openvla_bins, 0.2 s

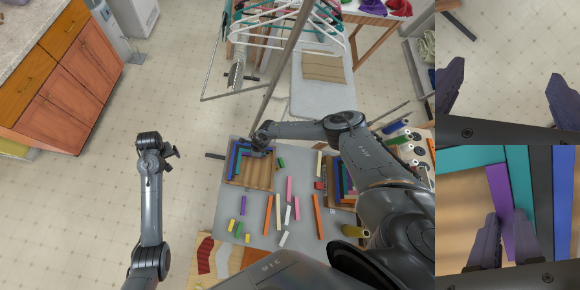R 206 54 984, 0 36 93, 18 -92 36, 18. L -230 65 764, 0 36 93, -91 38 -15, 94. Base. Camera 1864, 0 -36 -93

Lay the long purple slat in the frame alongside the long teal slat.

127 128 128 128 128 128 83 128 128 128 128 128 128 255 128 128 128
